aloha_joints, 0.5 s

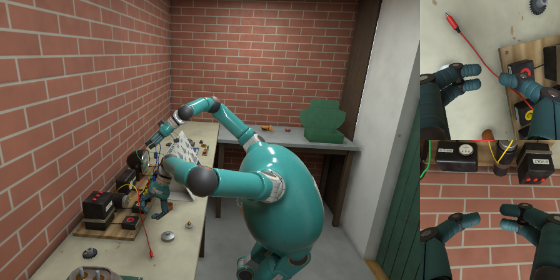R joints 148 49 -92 96 82 -73 -14, 594 -2 328, 74 7 -67, -11 99 -1, 26, tips 0 -22 130, 12 21 131, -12 21 131. L joints 127 74 -97 116 -96 82 55, 522 243 108, 32 22 -92, 93 -26 26, 23, tips 0 20 129, 12 -19 131, -12 -19 131. Torso joints 416. Base. Camera 232 1186 752, 6 -95 -31, -100 -7 4
[2.209, 1.300, -1.686, 2.026, -1.671, 1.430, 0.960, 0.18, 0.000, 0.020, 0.129, 0.012, -0.019, 0.131, -0.012, -0.019, 0.131, 2.589, 0.861, -1.605, 1.675, 1.423, -1.279, -0.252, 0.20, 0.000, -0.022, 0.130, 0.012, 0.021, 0.131, -0.012, 0.021, 0.131, 0.416, 0.000, 0.000, 0.000]

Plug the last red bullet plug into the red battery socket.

[2.221, 1.182, -1.792, 1.792, -1.465, 1.598, 0.999, 0.18, 0.000, 0.021, 0.130, 0.012, -0.019, 0.131, -0.012, -0.020, 0.131, 2.592, 0.861, -1.604, 1.674, 1.424, -1.281, -0.254, 0.20, 0.000, -0.022, 0.130, 0.012, 0.020, 0.131, -0.012, 0.022, 0.130, 0.415, 0.000, 0.000, 0.000]
